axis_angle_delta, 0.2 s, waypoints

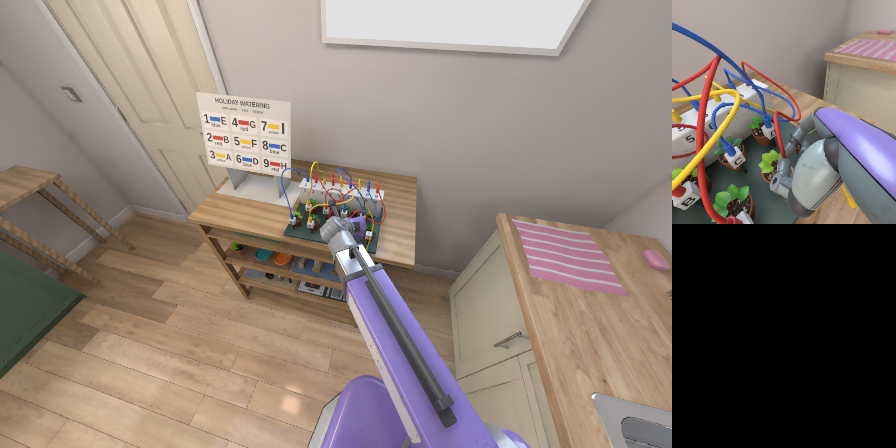R 587 415 1019, 46 49 -74, 63 -77 -12, 0, tips 18 38 103, 19 55 103, 6 35 84, -8 31 76, -18 32 68. Base. Head 25 48. Camera 27 206 1678, 61 29 -74, 43 -90 0

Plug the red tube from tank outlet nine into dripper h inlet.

position: -0.1 0.0 -0.7; thumb: 0.1 0.6 -0.2; index: 0.1 -0.5 -0.3; middle: 0.0 -0.2 -0.4; ring: 0.0 -0.1 -0.4; little: 0.2 -0.1 -0.4
